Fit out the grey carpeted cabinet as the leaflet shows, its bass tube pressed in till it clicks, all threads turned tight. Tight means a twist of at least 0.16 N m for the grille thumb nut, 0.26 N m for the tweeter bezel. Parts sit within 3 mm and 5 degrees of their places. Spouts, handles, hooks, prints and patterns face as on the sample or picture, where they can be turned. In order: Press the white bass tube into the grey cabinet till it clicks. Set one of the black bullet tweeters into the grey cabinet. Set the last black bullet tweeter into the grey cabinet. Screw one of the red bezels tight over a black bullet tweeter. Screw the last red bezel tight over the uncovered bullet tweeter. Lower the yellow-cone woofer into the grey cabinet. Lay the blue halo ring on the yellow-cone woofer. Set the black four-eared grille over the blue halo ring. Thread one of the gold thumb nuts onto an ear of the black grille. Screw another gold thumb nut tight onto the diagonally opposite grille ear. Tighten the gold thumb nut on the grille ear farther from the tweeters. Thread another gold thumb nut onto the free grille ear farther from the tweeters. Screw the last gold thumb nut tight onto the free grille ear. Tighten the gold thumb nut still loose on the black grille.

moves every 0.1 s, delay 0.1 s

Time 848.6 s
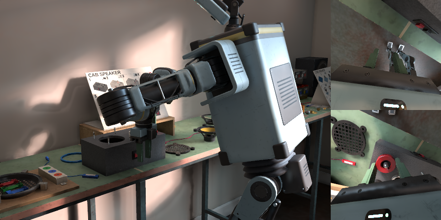C513 R485618656501600500459500409052e536569714 L480630601500600500552500585041e465563527

R498500501500554500500
R498500501500555499500
R499500501501554499500
R499501501501555499500
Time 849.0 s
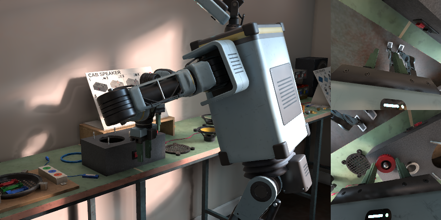C513 R485618655500600499406500467052e537574712 L480630601500600500552500585041e465563527

R499501501501554499500
R499501501501550498500
R500501501500532498500
R500501501500513499500
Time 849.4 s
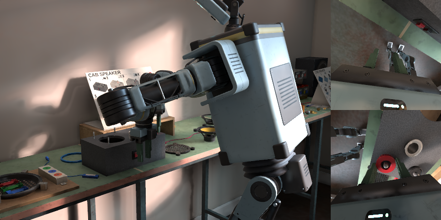C513 R484618655499600500405499532052e538578711 L480630601500600500552500585041e465563527

hold
hold
R500500501500491499510
R500500501500481499500
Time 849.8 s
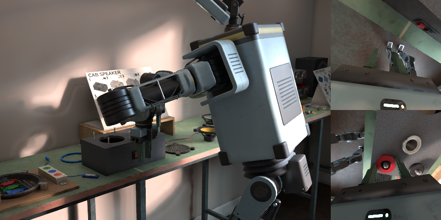C513 R484619656500600500405500530060e538578711 L480630601500600500552500585041e465563527

R500500501500466499500
R500500500500454500500
R500500499499449500500
R500500499499448500500
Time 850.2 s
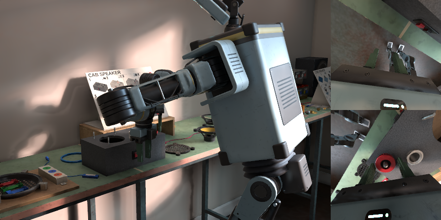C513 R484619656501600500405501470062e537574712 L480630602500600500552500585041e465563527

R500500500499447501500
R500500500499447501500
R500499500500447501500
R500500500500447501500
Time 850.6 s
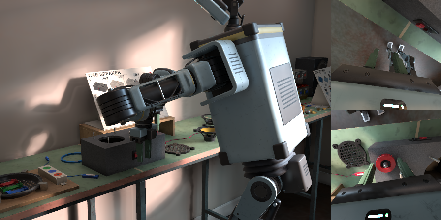C513 R484619656500600500453500411062e536569714 L480630602500600500552500585041e465563527

R500500499499447501500
R500500499499447500500
R500499500500448500500
R500500500500447501500
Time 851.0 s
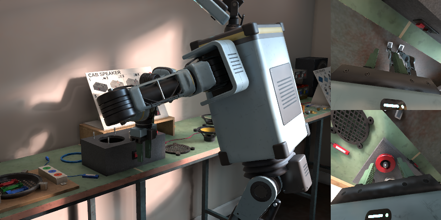C513 R484619656501600500529500404062e535565714 L480630602500600500552500585041e465563527

R500500500499447501500
R500500500499447500500
R500500500500448500500
R500500500500447501500
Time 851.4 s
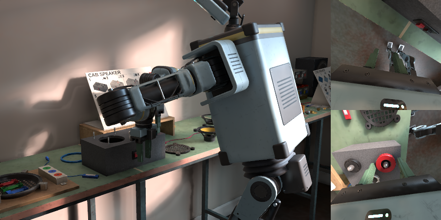C513 R484619656501600500588499453062e534562715 L480630602500600500552500585041e465563527

R500499500499447501500
R500500500499447500500
R500500500500447501500
R500500500500447501500
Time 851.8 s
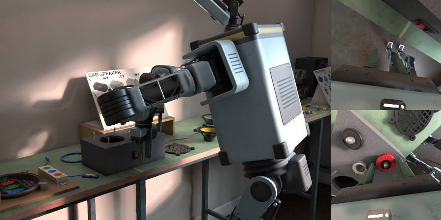C513 R484619656500600500596500529062e534559715 L480630602500600500552500585041e465563527

R500500500500447500500
R500500500499448500500
R500500499499447501500
R500500500500451501500
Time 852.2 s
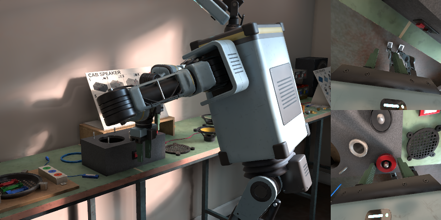C513 R484619656500600500548500588062e534557716 L480630602500600500552500585041e465563527

R500500500500469500500
hold
R500500500500498500500
hold
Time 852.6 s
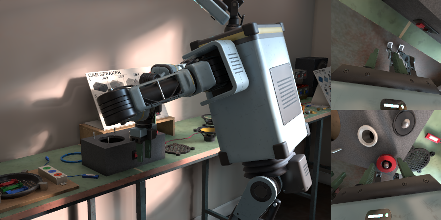C513 R484619656500600500521500598062e533557715 L480630602500600500552500585041e465563527

hold
R500500500500509500497
R500501500500519500500
R500501500500533499497
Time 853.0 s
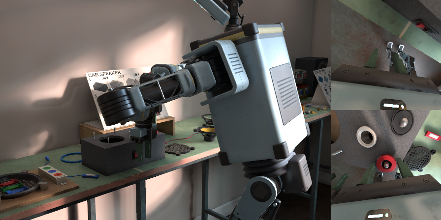C513 R484619656500600500534500594059e533557715 L480630602500600500552500585041e465563527

R500500500500546499500
R500500500501552500497
R500500500501553500500
R500500499500553500497
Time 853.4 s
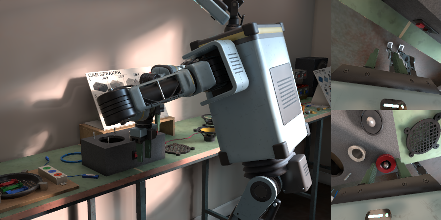C513 R484619656500600500588500548053e534559715 L480630602500600500552500585041e465563527

R499500499500553499500
R499500499500553499500
R499500500500554500500
R500500500500554500500
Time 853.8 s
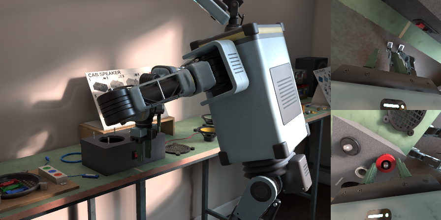C513 R484619656501600500596499472053e534561715 L480630602500600500552500585041e465563527

R500500500500553500500
R500500500500553499500
R500500500500553499500
R500500500501553499500
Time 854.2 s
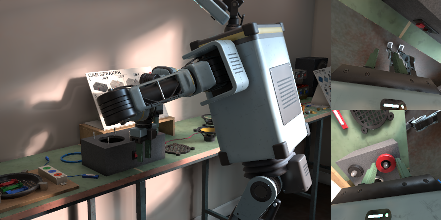C513 R484619656500600500548499412053e535564715 L480630601500600500552500585041e465563527

R500500500501554499500e502511497
R500500500501554500500
R500500500501553500500
R500500500500553499500
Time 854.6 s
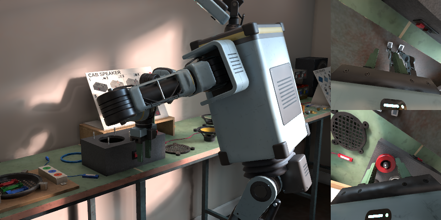C513 R484619656500600500471500404053e536569714 L480630602500600500552500585041e465563527

R500500500500553499500
R500500500501553499500
R500500500501553499500
R500500500501553499500
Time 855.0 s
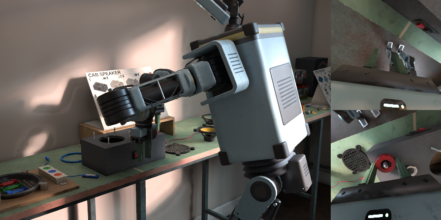C513 R484619656500600500412500453053e537573713 L480630602500600500552500585041e465563527

R500501500501550499508
R500501500501532500508
R500500500500513500508
hold
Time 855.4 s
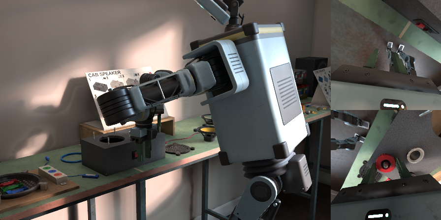C513 R485619656500600500400500498053e537576712 L480630602500600500552500585041e465563527

R499500500
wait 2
R499500500500500500490
R499501500
R500503500
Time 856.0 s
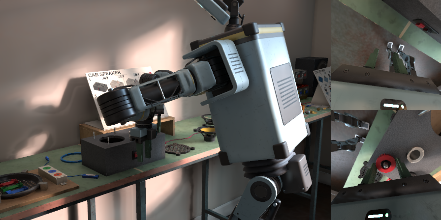C513 R484619656501600500400501499053e537576711 L480630602500600500552500585041e465563527

R500505500
R499506500500501500500
R499506500500502500500
hold
R499506500500502500500
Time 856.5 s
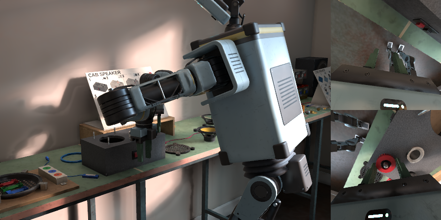C513 R484619656500600500400500500052e537576711 L480630601500600500552500585041e465563527

hold
hold
R499506500500504500500
R499506500500507500500
hold
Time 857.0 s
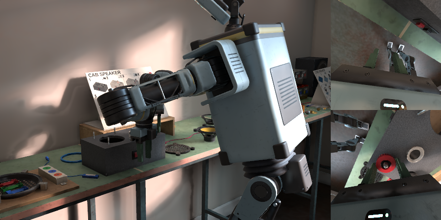C513 R484619656500600500400500503052e537576711 L480630601500600500552500585041e465563527

hold
hold
R499505500500504500500
R499505500500506500500
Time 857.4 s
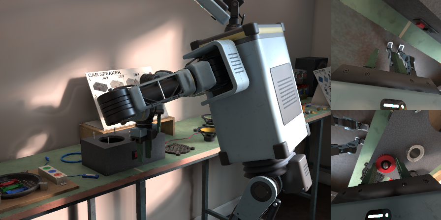C513 R484619656500600500400500506052e537576711 L480630601500600500552500585041e465563527

R499505500500505500500
hold
hold
R500502501500501500525
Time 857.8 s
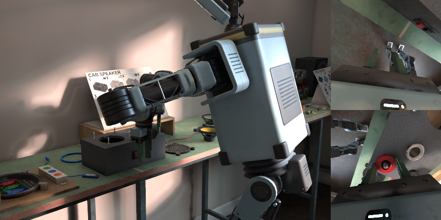C513 R484619656500600500400500509052e537576711 L480630601500600500552500585041e465563527

R500501500
R500500500
R500497500500500500500
R500488500
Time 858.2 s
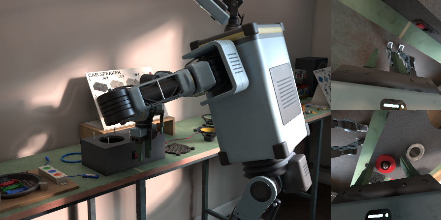C513 R484619656500600500401500510077e537576711 L480630602500600500552500585041e465563527

R501477501500498500500e495484505
R507467510500493500500e498467519
R516465523500487500500e506454533
R526473538500483500500e521461544
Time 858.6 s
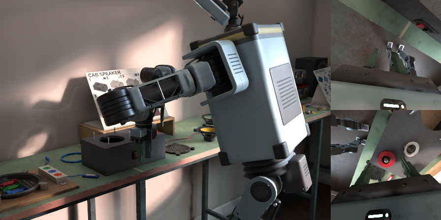C513 R486609659500600500400500503077e537564719 L480630601500600500552500585041e465563527

R534487548500481500500e535480547
R538496553500481499500
R538498554500482499500
R538501554500485500500
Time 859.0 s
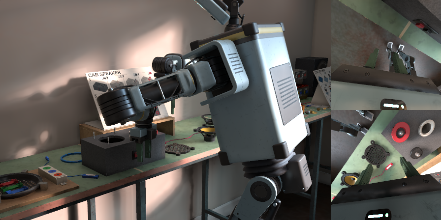C513 R501603679500600500403500476077e555558738 L480630602500600500552500585041e465563527

R538501554500487500500
R538500554500489499500
R537500553500491499500
R537501553501493500500
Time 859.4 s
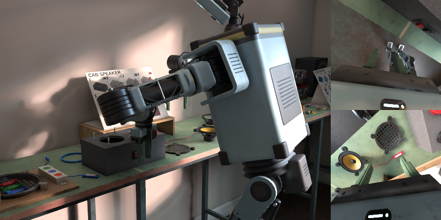C513 R517603702500600499409500458077e581557751 L480630602500600500552500585041e465563527

R539501552501495500500
R541502551500496499500e564489509
R542504549500496499500e563488503
R544507547501497500500e563491497
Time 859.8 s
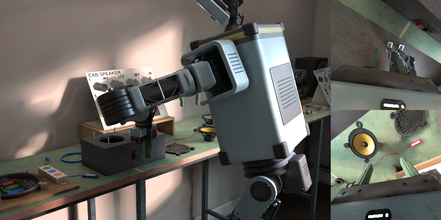C513 R534604724500600499413500451077e608553755 L480630602500600500552500585041e465563527

R546508545501498500500e562492492
R548510543500498499500
R549511541500498500500
R550513538
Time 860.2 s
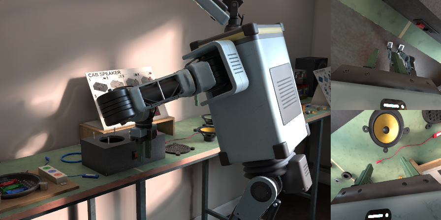C513 R554607744500600499414500448077e634549750 L480630602500600500552500585041e465563527

R552515536501499499500
R553516533
R553517532500499500500
R553517531
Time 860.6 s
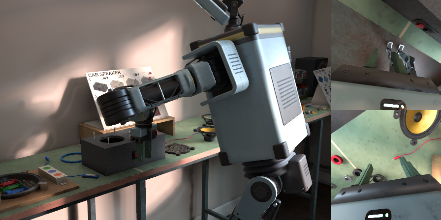C513 R576614759501600500415500447077e652541741 L480630602500600500552500585041e465563527

R554517531e525488480
R554518530
R554518531
R554518531
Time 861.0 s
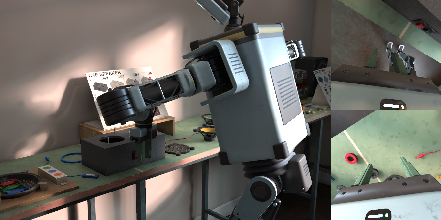C513 R600622772500600500415500447077e660536733 L480630602500600500552500585041e465563527

R553517531
R552517529e505501495
R547516527501501500500e503506498
R537512521e500505501
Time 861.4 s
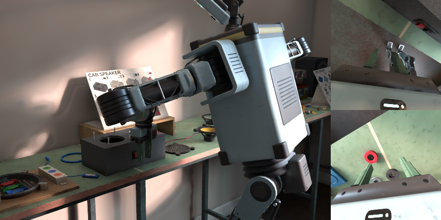C513 R622630785500600500415500447077e663536731 L480630601500600500552500585041e465563527

R525508515
R513505507
hold
hold
